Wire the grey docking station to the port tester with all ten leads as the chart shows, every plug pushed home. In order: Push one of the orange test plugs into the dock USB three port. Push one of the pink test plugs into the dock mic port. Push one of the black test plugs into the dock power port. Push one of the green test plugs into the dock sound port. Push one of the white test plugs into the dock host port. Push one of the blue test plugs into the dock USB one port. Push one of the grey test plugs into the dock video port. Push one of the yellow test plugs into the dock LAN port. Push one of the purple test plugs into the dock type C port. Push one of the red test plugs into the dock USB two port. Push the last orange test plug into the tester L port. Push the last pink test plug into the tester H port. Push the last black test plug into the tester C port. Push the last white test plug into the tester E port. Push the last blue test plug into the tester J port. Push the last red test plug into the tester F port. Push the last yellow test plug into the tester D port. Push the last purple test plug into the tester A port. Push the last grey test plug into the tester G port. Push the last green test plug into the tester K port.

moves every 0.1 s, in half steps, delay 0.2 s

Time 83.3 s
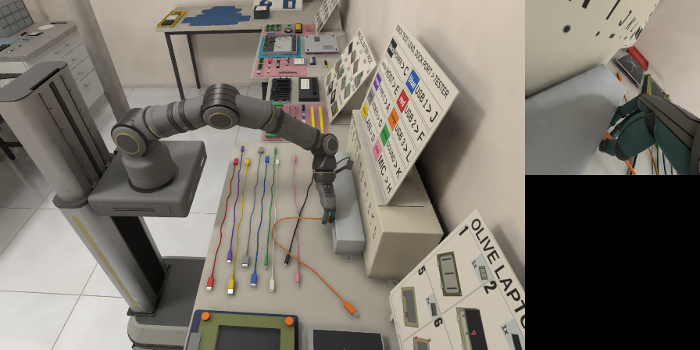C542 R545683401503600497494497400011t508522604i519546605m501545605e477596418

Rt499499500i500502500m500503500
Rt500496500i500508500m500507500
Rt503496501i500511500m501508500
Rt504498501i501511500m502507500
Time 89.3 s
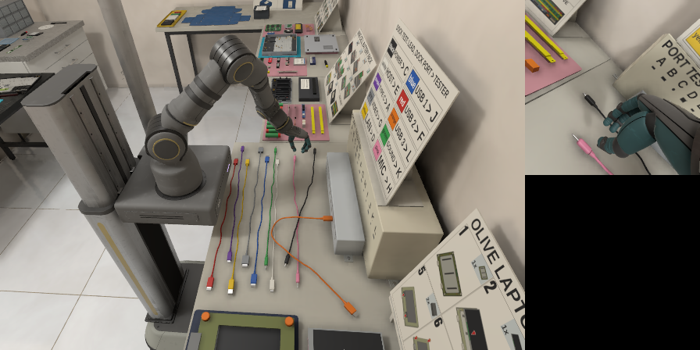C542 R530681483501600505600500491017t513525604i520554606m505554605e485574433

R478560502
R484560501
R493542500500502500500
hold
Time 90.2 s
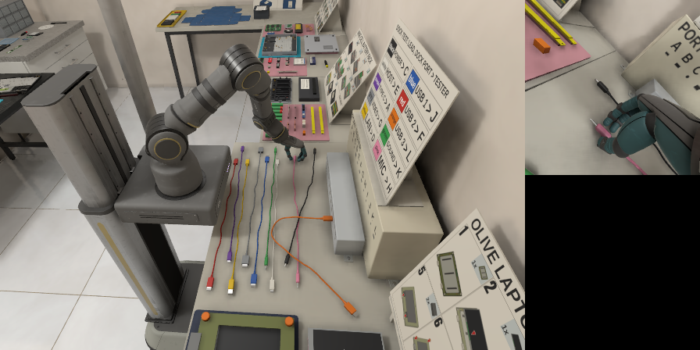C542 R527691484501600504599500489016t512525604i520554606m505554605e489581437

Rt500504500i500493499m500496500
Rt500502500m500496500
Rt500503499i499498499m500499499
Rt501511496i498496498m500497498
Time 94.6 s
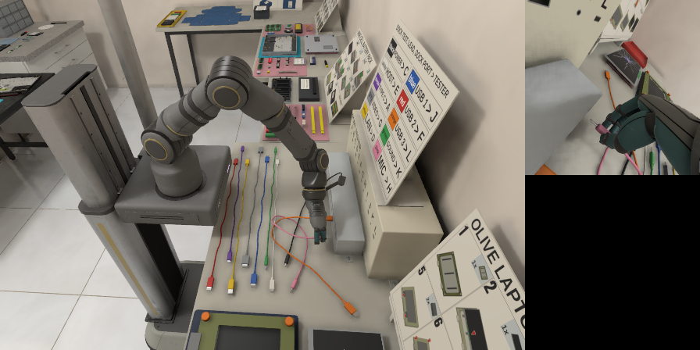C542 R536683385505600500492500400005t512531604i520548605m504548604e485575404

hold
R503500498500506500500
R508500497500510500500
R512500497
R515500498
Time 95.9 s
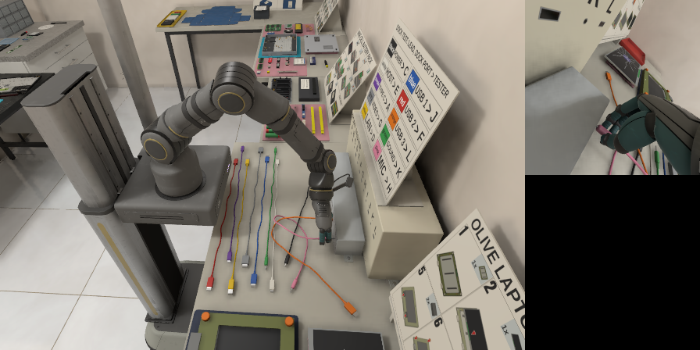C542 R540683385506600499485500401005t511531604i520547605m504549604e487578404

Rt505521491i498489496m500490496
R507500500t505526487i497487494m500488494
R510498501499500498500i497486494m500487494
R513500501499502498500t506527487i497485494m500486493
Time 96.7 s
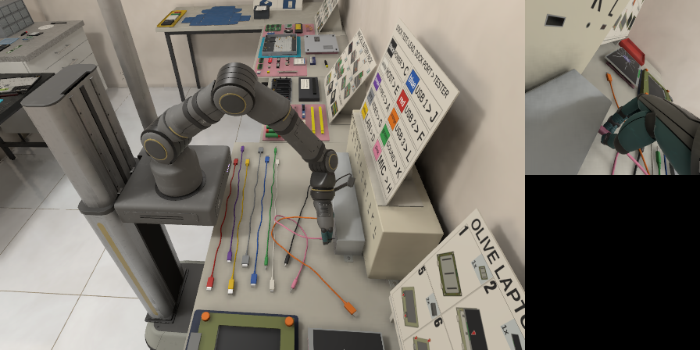C542 R542683385507600499484500401004t510531604i516547605m508548605e488578404

R518500503501502497500
R520500501
R523500502t510527487i501485493m496486493
hold
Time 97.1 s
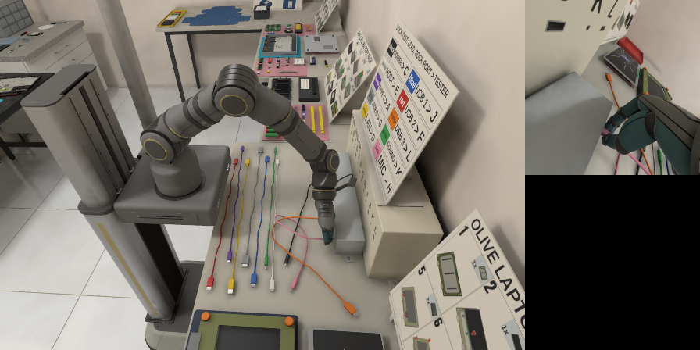C542 R542683385508600498482500402003t508531604i516547605m508548605e489579404

hold
Rt512527487i496487494m503487494
hold
hold
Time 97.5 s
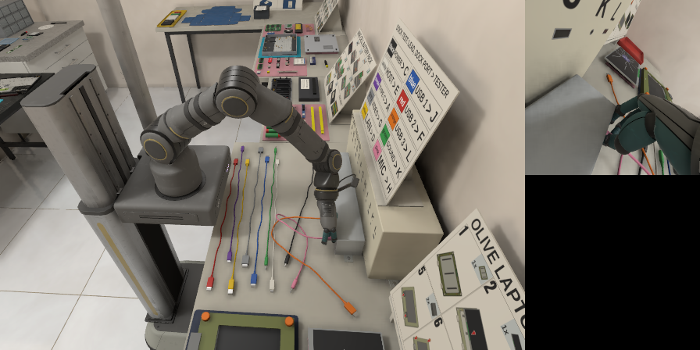C542 R544683385508600498481500402003t508531604i522546605m500548605e489580404

R504500500501492502500
R499500498500488504500t509521491i496489495m501489494
R497500499502488506500t503507498i498496499m501496499
R499500498t499500500i500501500m500501500
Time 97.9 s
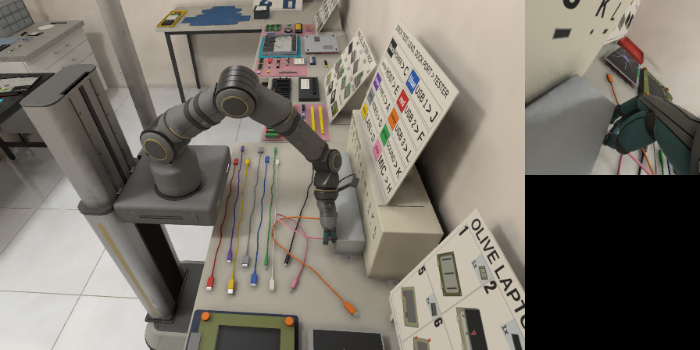C542 R544683385508600499482500402004t509531604i522547605m503549605e489580404

Rt499499500m499502500
Rt499499500i501501500m499502500
Rt500498500i500502500m499502500
Rt501495500i500506500m500505500
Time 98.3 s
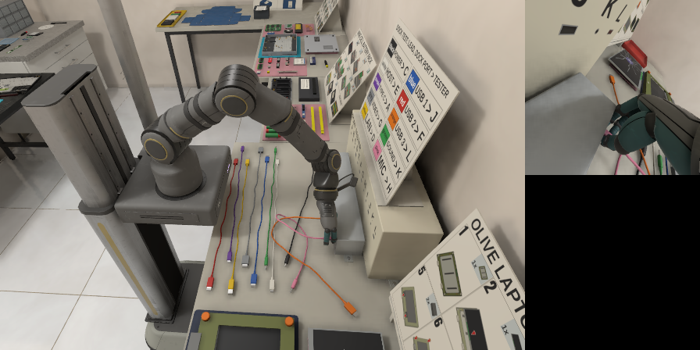C542 R543683385505600500487500401008t509529604i522549606m503550605e488579404

Rt503495500i499507499m502503500
Rt503497500i499506499
Ri498503500m502500500
R497496499t502500500i499500500
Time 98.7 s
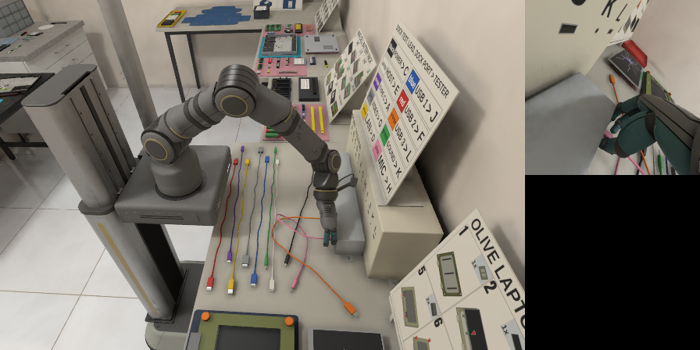C542 R543683385505600500487500401017t510525604i521554605m503554606e488579404

R488476500500498500500
R479456501500494500500i500499500m501501500
R464446504500482500500
R454452506500470500500
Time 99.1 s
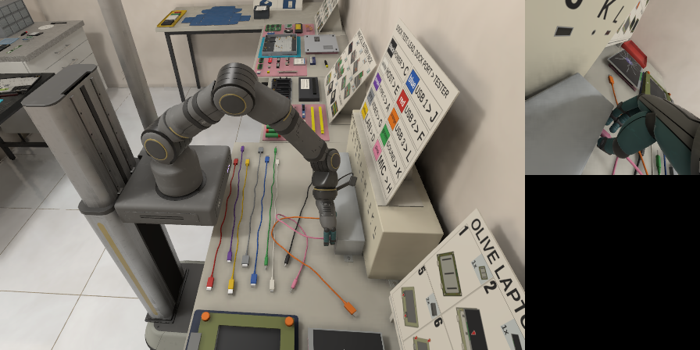C542 R542681385505600500488500401018t512524604i520555605m505554606e488578404

R453462523500460500500
R460472545500456500500
R481482578500456500500
R499492605499456503500
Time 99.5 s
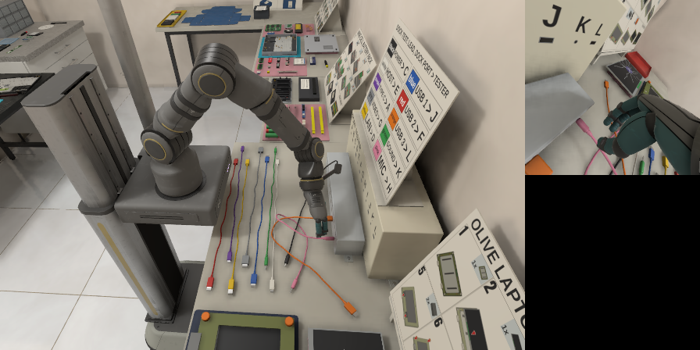C542 R535673387506600500506500400018t513524604i520555605m505555606e479568405

R513498625499458503500
R519498630500458500500
R520498632500458500500
R519498633502458499500
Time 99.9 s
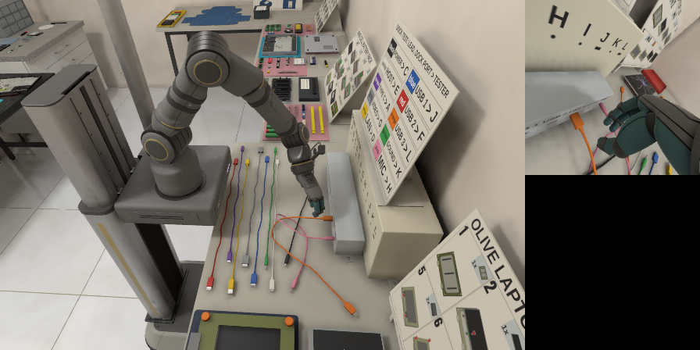C542 R535672408505600501534500406018t513524604i520555605m505555606e475564412

R518498631501458502500e519512526
R518500631501458502500
R519498630500458500500
R520498632502458499500
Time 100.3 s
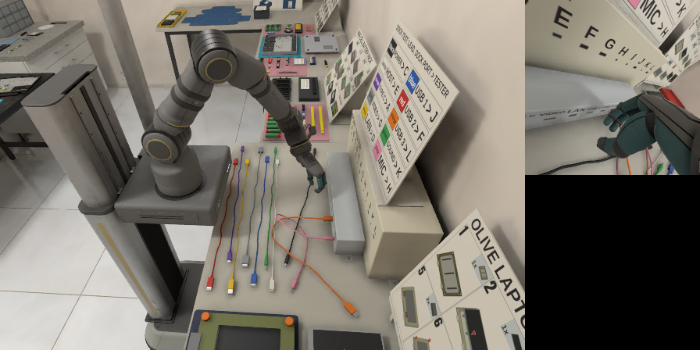C542 R538671428504600503554500416018t513524604i520555605m505555606e477565417

R519498633502458499500
R518500628502458499500
R516502618500456500500
R514504607501456502500
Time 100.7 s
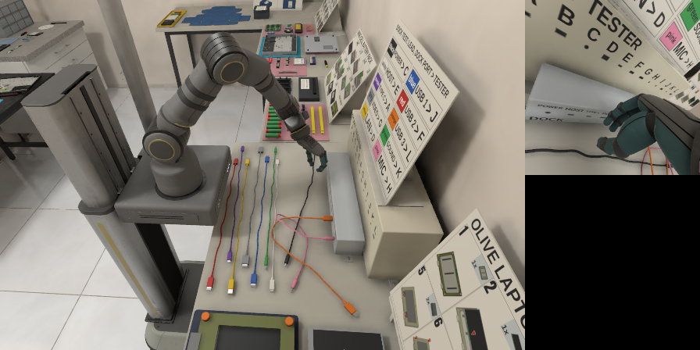C542 R541671451503600503573500432018t513524604i520555605m505555606e481569422

R515508602501456502500
R515514602502458499500
R516522606502458499500
R515532609502456499500
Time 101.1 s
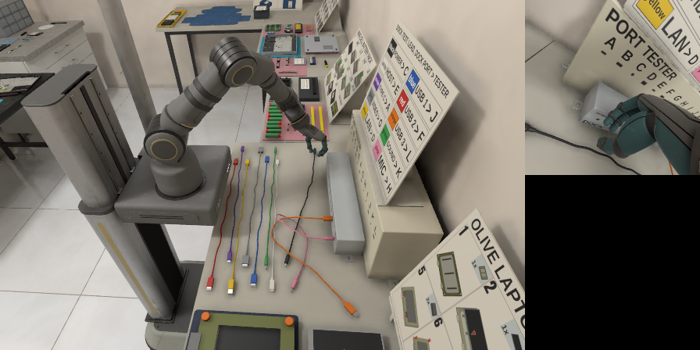C542 R544672470502600504588500453018t513524604i520555605m505555606e485573428

R514536600502458499500
R512536582502460499500
R509524551502474499500
R505512523502486499500
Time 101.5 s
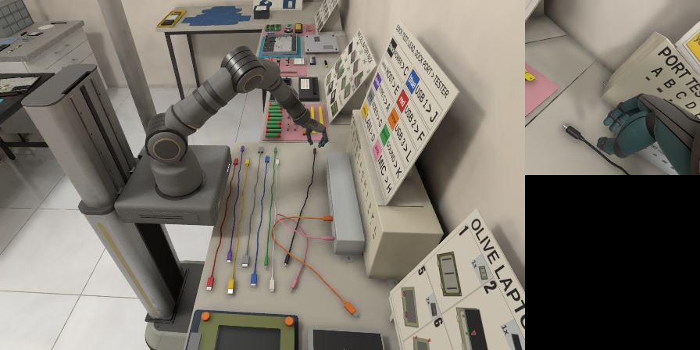C542 R546678489501600504597500477018t513524604i520555605m505555606e490581435

hold
hold
hold
R498510485m500499499
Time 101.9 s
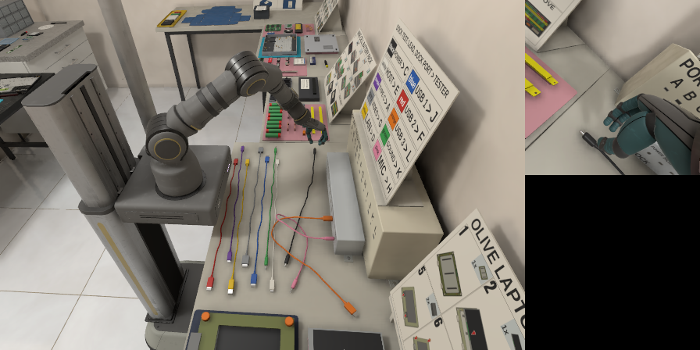C542 R547680494501600505599500485018t513524604i520555605m505555606e492585437

R496520472t501507498i499497499m500496498
R497530462t500501500i500498500m500497500
R497532462t500505499i500498500m500498500
R498542471t501513496i499494498m499494498
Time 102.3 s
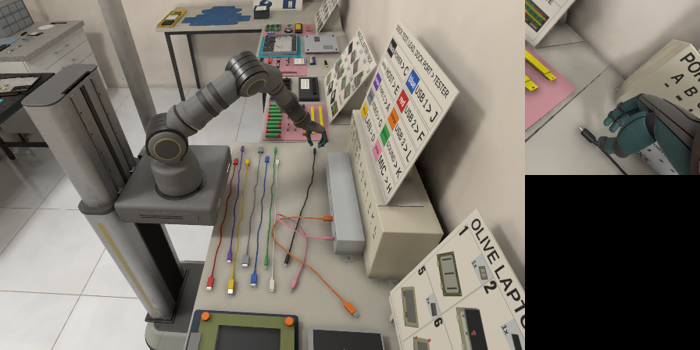C542 R547682491501600505599500485013t513527604i520553605m505553604e492585437

R499548479t502519493i499491497m499492496
R497538488t501510497i499495499m500496498
R497520495t499493502i500504501m501504501
Rt499484505i501507502m501509503
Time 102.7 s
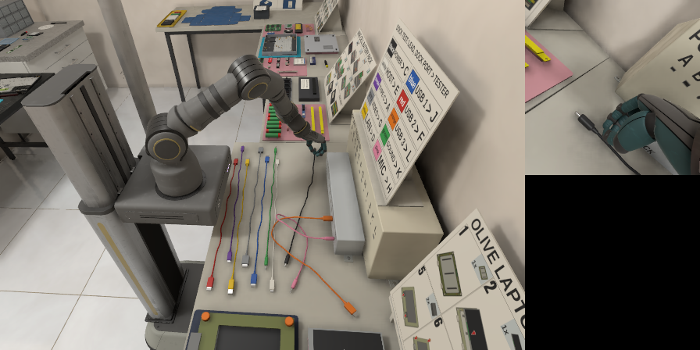C542 R546690486501600505599500485000t514540600i519547603m505546602e493587436

Rt499484504i501507502
R500500507t499486503i501504501
R501502516t499487502
R502504525t499489502
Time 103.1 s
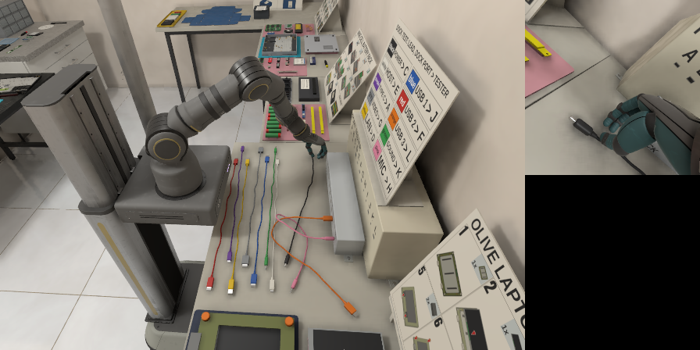C542 R546691486501600505599500485012t513530603i520554605m506554605e494588436

R502504529t500490502
R502504529t502492502
R501504528t504493501
R500504522t505495501
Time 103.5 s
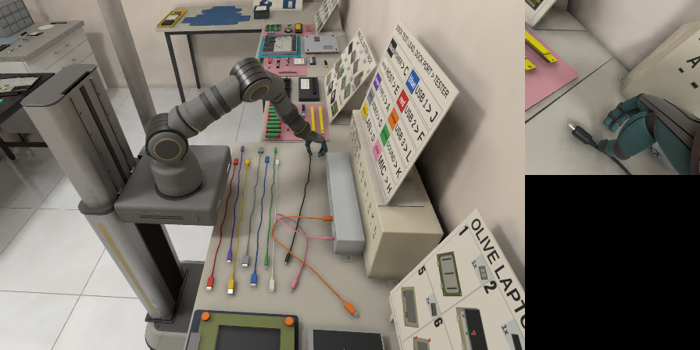C542 R547691490501600505599500485021t509522604i520555605m506555605e494589438

Rt507497501
Rt507499501
Rt508500501
Rt507501500
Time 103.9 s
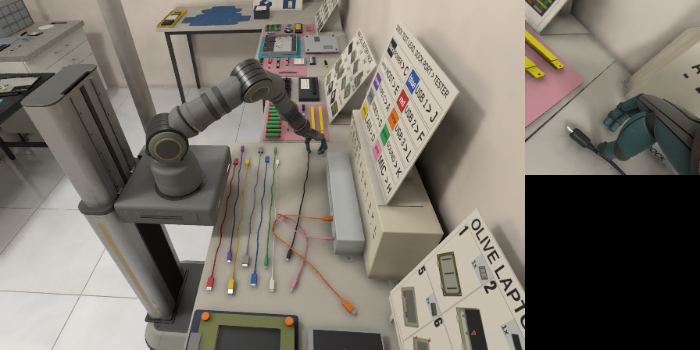C542 R547691493501600505599500485024t509518605i520555605m506555605e494591440

R501506502t507502500
Rt507503500
Rt506503500
R501506502500502500500t504504500i500498500m500499500
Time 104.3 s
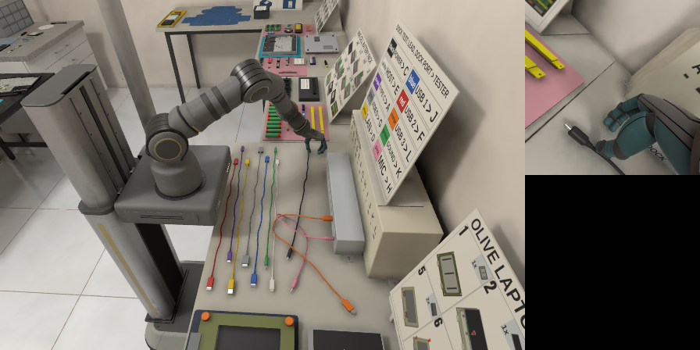C542 R547691493500600505599500486023t512519605i520555605m506555605e494591440

Rt501508499i500495500m500496500
Ri500495500
Rt499507500i500495500m500495501
Rt499504500i500495500m500496500
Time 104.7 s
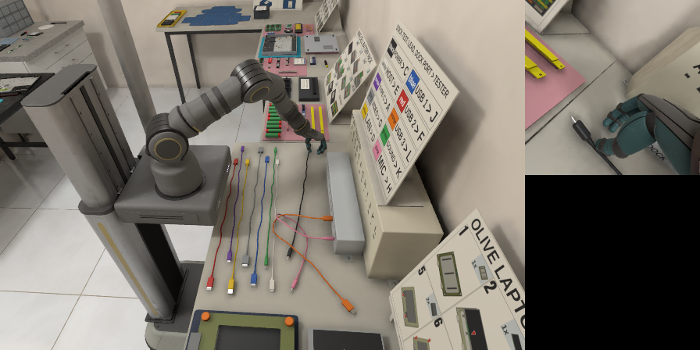C542 R547691493500600505599501485016t513523605i520552605m506553605e494591440

Rt499504500i500494500m500496500
Rt500505500i500494500m500495500
Rt500505500i500495500
Rt500506499m500495500
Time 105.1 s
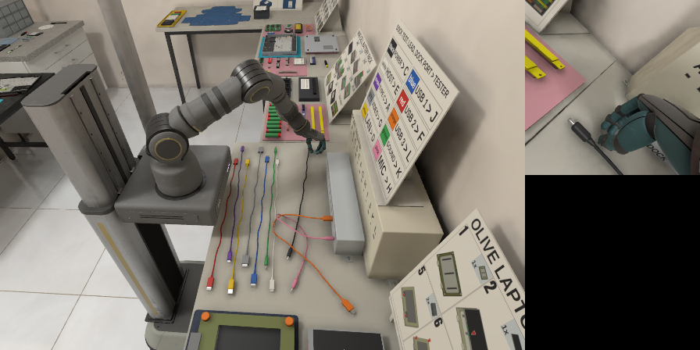C542 R547691493501600505599500485005t513529605i521546606m506547605e494592440

Rt500506499
Rt500507498i499496499m499498499
Rt501512495i498493497m499496497
Rt502518492i497491496m499492496
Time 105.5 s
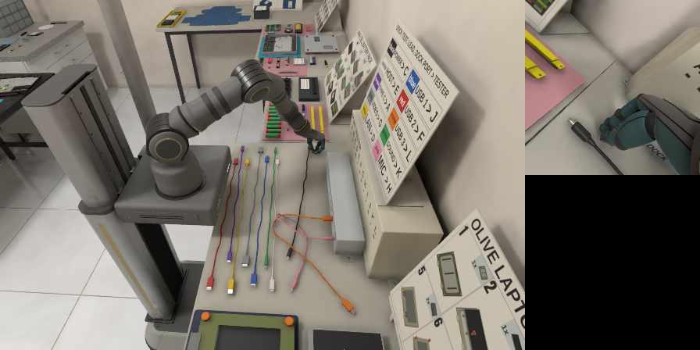C542 R547691493501600505599500485000t513535604i520541605m505542605e494592440

Ri497492496
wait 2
Rt502513494i497493497m499495497
Rt501504498i499499499m500501499
Rt500492501i500509501m500510501
Rt500486502i501512501m501513501
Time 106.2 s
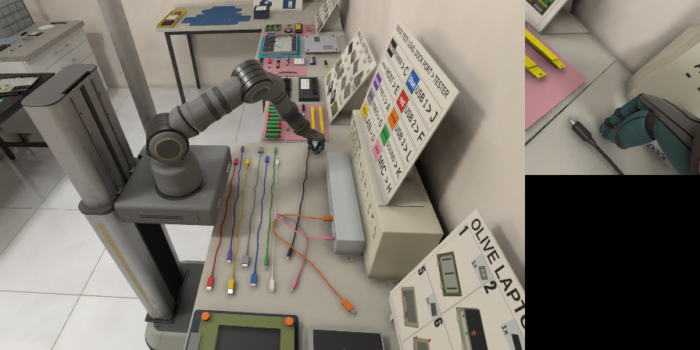C542 R547691493501600505599500485000t513538603i520541605m505541604e494592440

Ri501512501m500511501
Ri501511500m500508501
Rt500495500i500508500m500505501
Rt500496500i499505500
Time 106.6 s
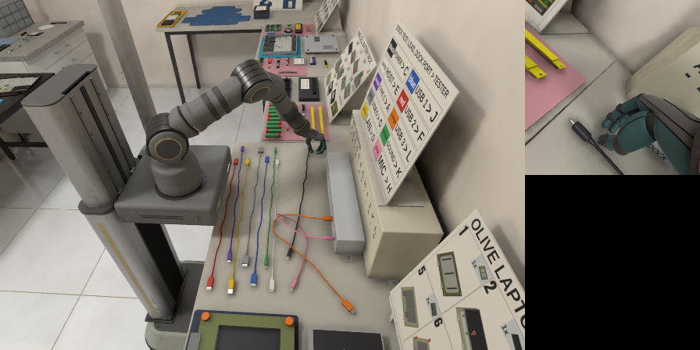C542 R547691493501600505599500485012t513527604i521551605m505553605e494592440

Rt500496500i499500500m500503501
Ri499498500
Ri499500500
Rt500505499i500499500m500499500
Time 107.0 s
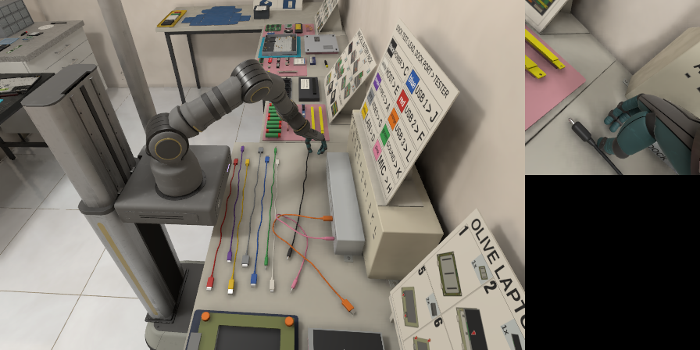C542 R547691493501600505599500485020t513523604i520557605m505555605e494592440

Rt501511498i500496499m500496499
Rt501516495i500493498m500494498
R499492498t500497501i500499500m500501501
R499470498i500502501
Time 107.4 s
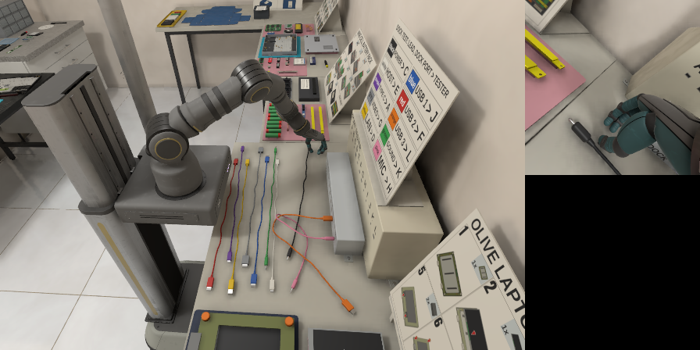C542 R547691493501600505599500485011t513529603i520554605m505553604e494592440

R501448497
R501436497
R501444497
R500464500
